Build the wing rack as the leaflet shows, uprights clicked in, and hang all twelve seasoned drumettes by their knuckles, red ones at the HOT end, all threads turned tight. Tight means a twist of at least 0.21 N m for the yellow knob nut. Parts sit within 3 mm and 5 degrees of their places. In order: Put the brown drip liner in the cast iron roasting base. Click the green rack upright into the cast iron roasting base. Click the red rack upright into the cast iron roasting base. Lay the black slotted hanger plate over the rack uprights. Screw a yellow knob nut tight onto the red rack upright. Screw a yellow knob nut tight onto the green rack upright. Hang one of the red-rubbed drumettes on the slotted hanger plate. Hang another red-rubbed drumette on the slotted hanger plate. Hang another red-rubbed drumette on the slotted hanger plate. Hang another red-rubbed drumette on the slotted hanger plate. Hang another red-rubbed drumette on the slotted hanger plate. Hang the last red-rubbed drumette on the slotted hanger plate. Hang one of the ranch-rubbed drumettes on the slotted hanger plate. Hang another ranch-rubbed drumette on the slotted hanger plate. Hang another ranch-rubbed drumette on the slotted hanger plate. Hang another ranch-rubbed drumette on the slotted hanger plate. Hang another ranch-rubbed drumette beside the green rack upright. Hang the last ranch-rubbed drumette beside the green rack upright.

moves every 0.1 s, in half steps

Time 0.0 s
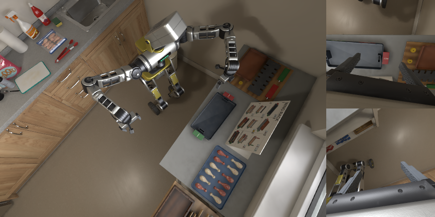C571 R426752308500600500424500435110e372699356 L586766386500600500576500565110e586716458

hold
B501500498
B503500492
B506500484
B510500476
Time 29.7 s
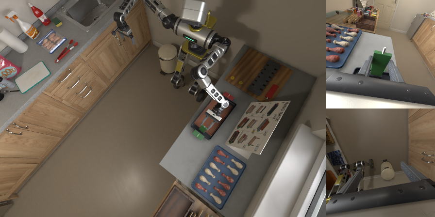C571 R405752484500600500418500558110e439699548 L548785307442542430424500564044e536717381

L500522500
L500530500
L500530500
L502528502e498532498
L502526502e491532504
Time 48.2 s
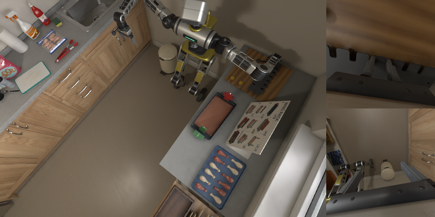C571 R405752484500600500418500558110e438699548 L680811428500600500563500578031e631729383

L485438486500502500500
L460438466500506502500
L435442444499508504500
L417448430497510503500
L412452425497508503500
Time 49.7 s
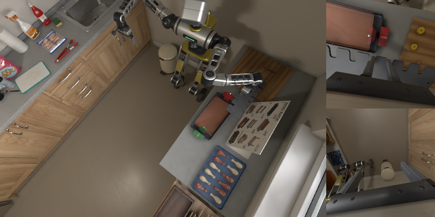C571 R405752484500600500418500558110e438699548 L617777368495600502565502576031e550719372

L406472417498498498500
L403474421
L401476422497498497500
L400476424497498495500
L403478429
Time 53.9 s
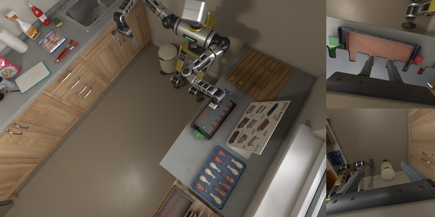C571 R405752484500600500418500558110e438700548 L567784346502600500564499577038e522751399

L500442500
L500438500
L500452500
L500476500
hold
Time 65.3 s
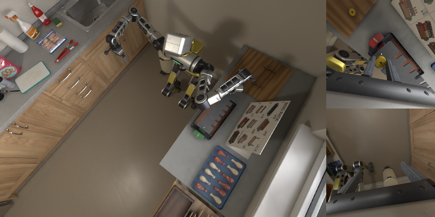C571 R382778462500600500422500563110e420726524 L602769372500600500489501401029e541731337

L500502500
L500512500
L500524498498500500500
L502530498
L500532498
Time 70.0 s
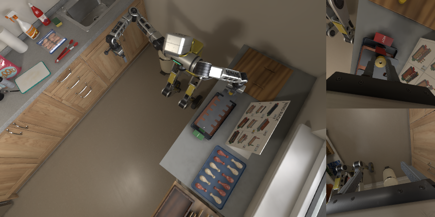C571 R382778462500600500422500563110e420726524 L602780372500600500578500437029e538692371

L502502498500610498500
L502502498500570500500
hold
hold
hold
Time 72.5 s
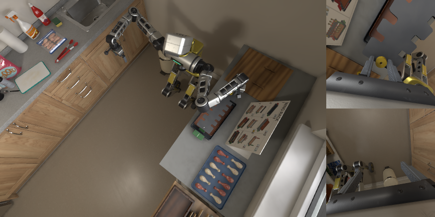C571 R382778462500600500422500563110e420726524 L602781372499600500402499519037e541737335

L500500500500382500500e500498500
L500502500500398500481e498496502
L500500500500480500500e490478508
L500500500500568500500
L502500500500612500500
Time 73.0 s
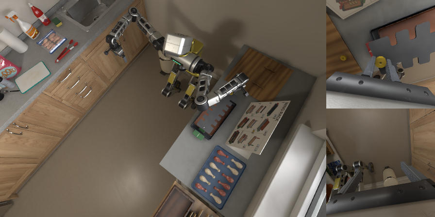C571 R382778462500600500422500563110e420726524 L602781372499600500402499479029e539733337

L502500500500620500500e482440527
L502500500500618500500
L502500500500618500500
L502500500500620500500
L502500500500620500500e491440541
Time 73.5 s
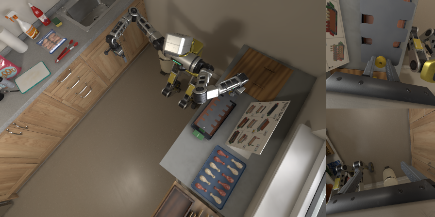C571 R382778462500600500422500563110e420726524 L602781372499600500439499579029e536718345

L502500500500618500500
L504500501500618500500
L504500501500618498500e501440551
L504500501500620498500
L504500501500620500500e509442561
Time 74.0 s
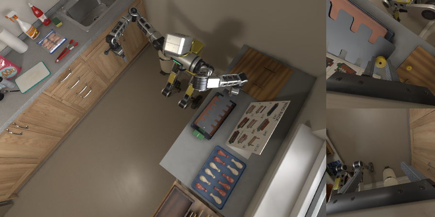C571 R382778462500600500422500563110e420726524 L602781372500600500544500590029e535701358

L504500499500618498500
L504500499500618498500
L504500499500618498500e509474533
L504500499500618498500e502494509
L504500499500620498500e498500500
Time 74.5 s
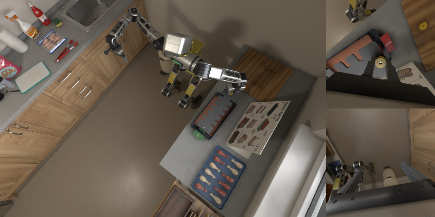C571 R382778462500600500422500563110e420726524 L602781372500600500599500511029e538692369

L504500499500620498500e498502498
L502500498500618498500e501496504
L502500498500618498500
L502500498500610498500
L502500498500570500500
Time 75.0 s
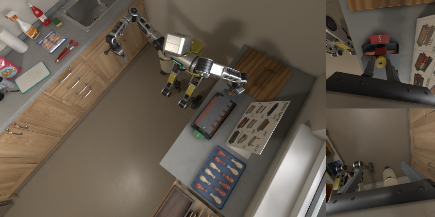C571 R382778462500600500422500563110e420726524 L602781372500600500546500411029e540689375

L502500498500526500500
hold
hold
L502500500498448500510
L502500500498398498508
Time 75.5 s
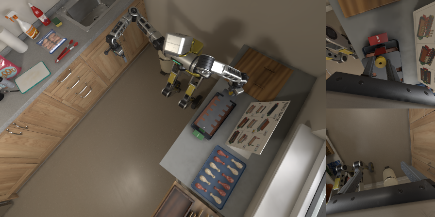C571 R382778462500600500422500563110e420726524 L602781372500600499548499412040e540689375

L500500500500382500500
L500500500500382500500e481550432
L500500500500382500500
L498500500500382502500
L500500500500382502500
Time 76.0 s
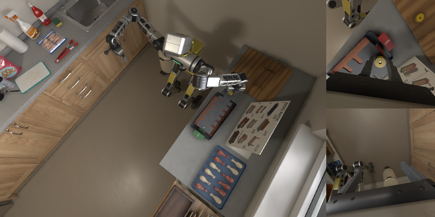C571 R382778462500600500422500563110e420726524 L602781372501600500600499505037e535703356

L500500500500382500500
L500502500500382500500e500556455
L500502500498382500500
L500500500498380500500
L500500500500380500500
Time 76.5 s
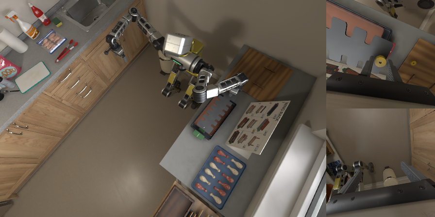C571 R382778462500600500422500563110e420726524 L602781372501600500550499587037e535720343

L500500500500382500500
L500500500500382500500
L498500500498382502500
L500502500498382500500
L500502500500382500500e516544483
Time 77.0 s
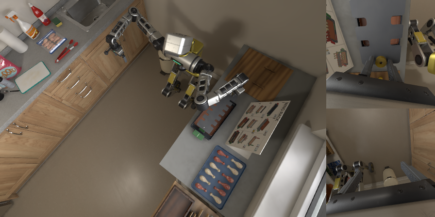C571 R382778462500600500422500563110e420726524 L602781372500600500435500576037e540735336

L500500500500382500500e508516494
L500500500500382500500e504502499
L500500502498380500500e502502498
L500500500500380500500e500498500
L500500500500398500481e498494502
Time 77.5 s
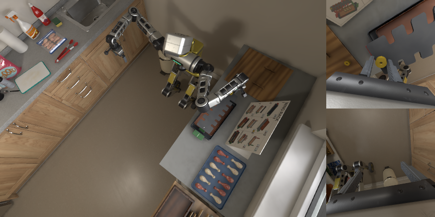C571 R382778462500600500422500563110e420726524 L602781372499600500403499474037e541737335

L500500500500482500500
L502500500500570500500e484458515
L502500500500610500500
L502500500500618500500
L502500500500620500500
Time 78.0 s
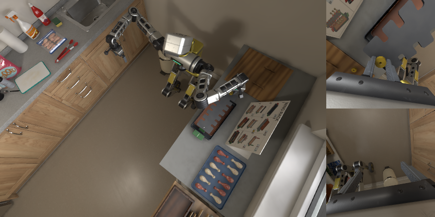C571 R382778462500600500422500563110e420726524 L602781372499600500403499524029e538727339

L502500500500620500500e486440534
L502500500500618500500
L502500500500618500500
L502500500500620500500
L504500501500620500500e500438547
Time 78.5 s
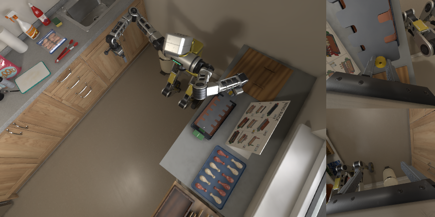C571 R382778462500600500422500563110e420726524 L602781372500600500479499598029e535712349

L504500501500618500500
L504500501500618500500e506440557
L504500501500620498500
L504500499500620498500e512444564
L504500499500618500500
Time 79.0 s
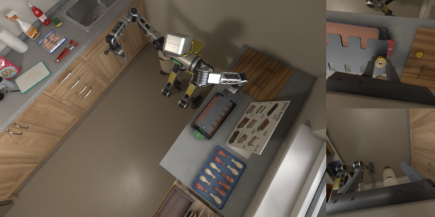C571 R382778462500600500422500563110e420726524 L602781372500600500579500562029e536696364

L504500499500618500500e512470540
L504500499500620498500e501492513
L502500498500620498500e500500502
L502500498500618498500e500500500
L502500498500618498500e500500500
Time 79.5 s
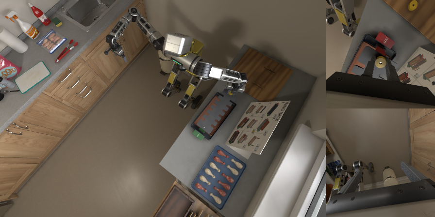C571 R382778462500600500422500563110e420726524 L602781372500600500590500457029e538692370

L502500498500618498500
L502500498500612498500
L502500498500570500500
L502500498500524500500
hold
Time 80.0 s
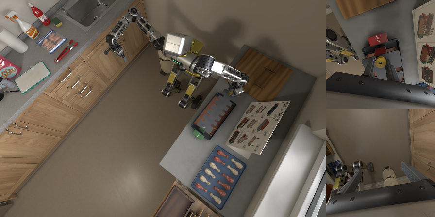C571 R382778462500600500422500563110e420726524 L602781372500600500535500406029e541688377

hold
L502500500500450500510
L502500500500400500508
L500500498500382500500
L500500500498380500500
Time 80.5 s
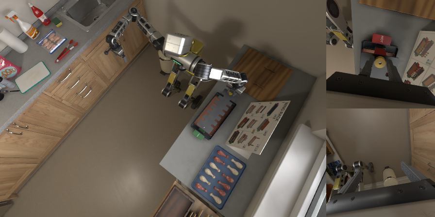C571 R382778462500600500422500563110e420726524 L602781372500600500581500442037e537694366

L500500500498382500500
L498502500500382500500e490554444
L498502500500382500500
L500500502500382500500
L500500500500382502500
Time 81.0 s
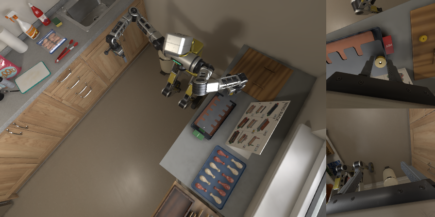C571 R382778462500600500422500563110e420726524 L602781372501600501588499548037e534710350

L500500500500382502500
L500500500500382500500
L500500500498382500500
L500502500498382500500
L500502500500380500500
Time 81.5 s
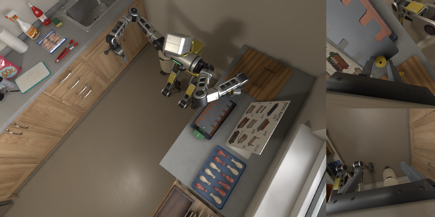C571 R382778462500600500422500563110e420726524 L602781372500600500496500600037e537726339

L500500500500380500500
L500500500500382500500
L500500500500382500500e516540485
L500500500498382500500e507512495
L500500502498382500500e504502499
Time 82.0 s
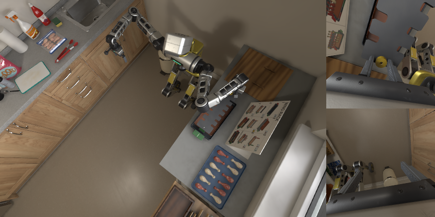C571 R382778462500600500422500563110e420726524 L602781371500600500408500540037e541737335

L500500502500382500500e502504498
L500500500500380500500e500498500
L500500498500398500481e498494502
L500500500500480500500e490476508
L500500500500568500500
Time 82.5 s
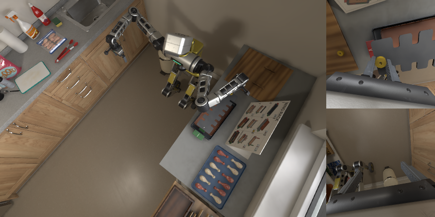C571 R382778462500600500422500563110e420726524 L602781372499600500408499461029e540736335

L502500500500612500500
L502500500500620500500
L502500500500620500500
L502500500500620500500e486440534
L502500500500620500500
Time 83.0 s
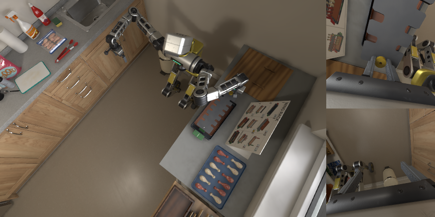C571 R382778462500600500422500563110e420726524 L602781372499600500423499563029e536721342

L502500500500618500500
L502500500500618500500
L502500500500618500500e498438547
L504500501500620500500
L504500501500620500500
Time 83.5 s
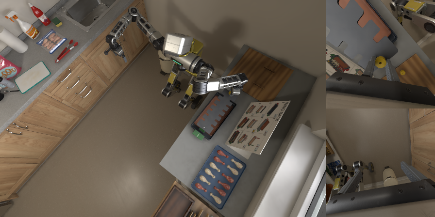C571 R382778462500600500422500563110e420726524 L602781372500600500523500597029e535705354

L504500501500618500500e507444559
L504500501500618500500
L504500499500620498500
L504500499500620498500e511468541
L502500498500618500500e505486515
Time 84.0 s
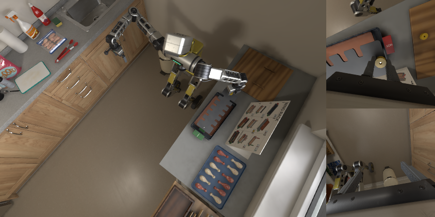C571 R382778462500600500422500563110e420726524 L602781372500600500598500521029e538693369

L502500498500618498500e502498502
L502500498500618498500e500500500
L502500498500618500500e503496505
L502500498500620500500e509486525
L502500498500612498500
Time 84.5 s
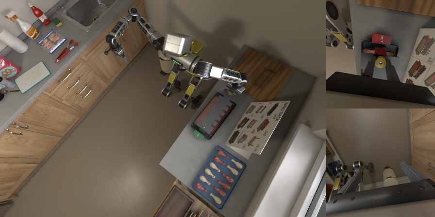C571 R382778462500600500422500563110e420726524 L602781372500600500562500422029e539691371

L502500498500570498500
hold
L502500500500504500500
hold
hold
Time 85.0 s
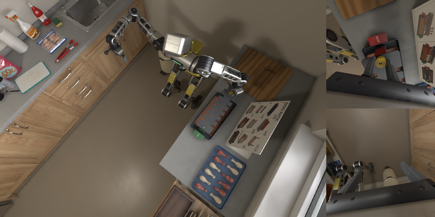C571 R382778462500600500422500563110e420726524 L602781372500600500535500406029e541688376

L502500500500448500510
L502500500500398500508
L500500498500382500500e477546431
L498500500500382500500
L500500500500380500500
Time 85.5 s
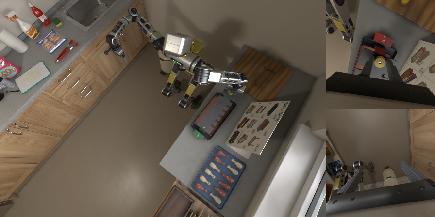C571 R382778462500600500422500563110e420726524 L602781372501600500592500461037e536698362

L500502500500380500500
L500502500498382500500e497552448
L500500502498382500500
L500500500500382500500
L500502500500382502500
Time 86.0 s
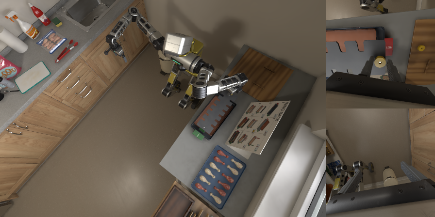C571 R382778462500600500422500563110e420726524 L602781372501600501575499566037e535714347

L498500500500382502500
L500500500500382500500
L500500500500382500500
L500500500498382500500
L500500500498382500500
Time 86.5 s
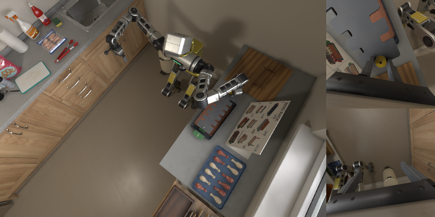C571 R382778462500600500422500563110e420726524 L602781372500600501474499597037e538730338

L500502500500382500500
L500502500500382500500e516542485
L500500500500382500500e507514495
L498500502500380500500e502500500
L498500500500380500500e502506498
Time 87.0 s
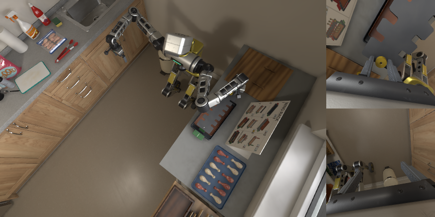C571 R382778462500600500422500563110e420726524 L602781372499600500402499519037e541737335

L500500500500382500500e500498500
L502500500498398500481e498490502
L500500500498480500500
L500500500500570498500e484458517
L502500500500612500500
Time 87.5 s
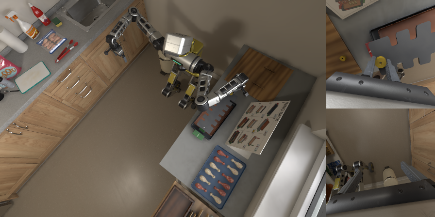C571 R382778462500600500422500563110e420726524 L602781372499600500402499480029e540733336

L502500500500618500500
L502500500500618498500
L502500500500618498500
L502500500500620500500e488442534
L502500500500620500500
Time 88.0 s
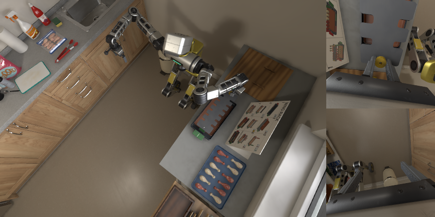C571 R382778462500600500422500563110e420726524 L602782372499600500439499579029e536718344

L502500500500618500500e492440543
L502500500500618500500
L502500500500620500500
L502500500500620500500e504442554
L502500500500618500500
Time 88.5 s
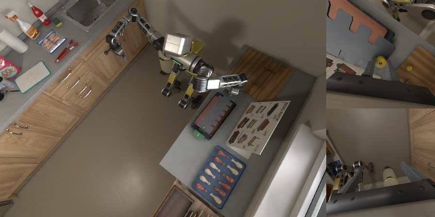C571 R382778462500600500422500563110e420726524 L602782372500600500545500590029e535702357

L502500500500618500500e513444562
L502500500500618498500
L502500500500618498500e510470539
L502500498500618500500e504492511
L502500498500618498500e500500500
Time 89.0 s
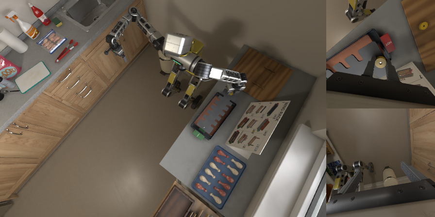C571 R382778462500600500422500563110e420726524 L602782372500600500600500500029e538693369

L502500498500618498500e501498504
L502500498500620500500e505492513
L502500500500620498500e507486522
L502500500500610498500
L502500498500568500500
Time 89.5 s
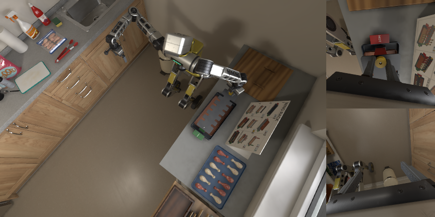C571 R382778462500600500422500563110e420726524 L602782372500600500546500411029e540689374

L502500500500524500500
hold
hold
L502500500500450500510
L502500500500400500508
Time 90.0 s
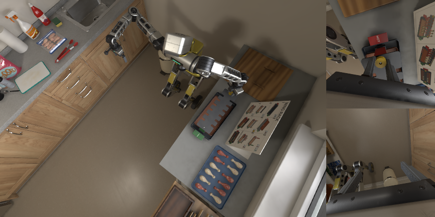C571 R382778462500600500422500563110e420726524 L602782372500600499548499412030e540689373

L502500500500380500500
L500500500500380500500e478554434
L498500500500382500500
L500500500500382500500
L500500500500382500500
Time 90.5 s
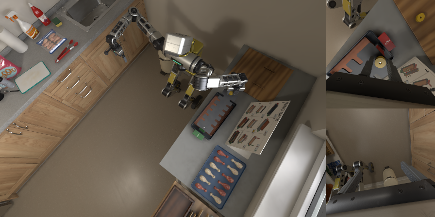C571 R382778462500600500422500563110e420726524 L602782372501600500600499505037e535704355

L500500500500396500482e499546459
L500500500500472500500
L500500500500556500500
L502500500500596500500
L502500500500602500500
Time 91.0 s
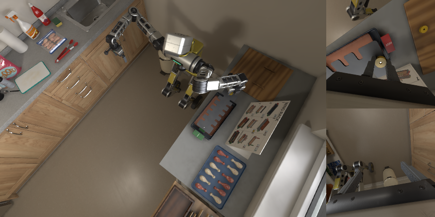C571 R382778462500600500422500563110e420726524 L602782372501600500600499509029e535705355

L502500500500604500500
L502500500500604500500
L502500500500604500500e517452559
L502500498500596500500
L502500498500560498500
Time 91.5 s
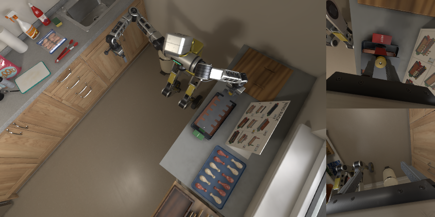C571 R382778462500600500422500563110e420726524 L602782372499600500572500430029e539692369

L502500498500524498500
hold
hold
L502500498498502498512
hold
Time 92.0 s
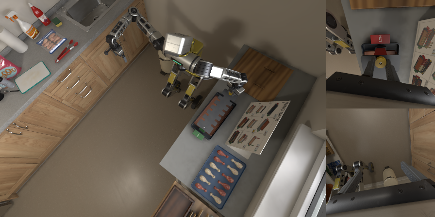C571 R382778462500600500422500563110e420726524 L602782372500600500558500419029e539691370

hold
L498500500500500500500
L498498502
L500484502
L502472502500498500500
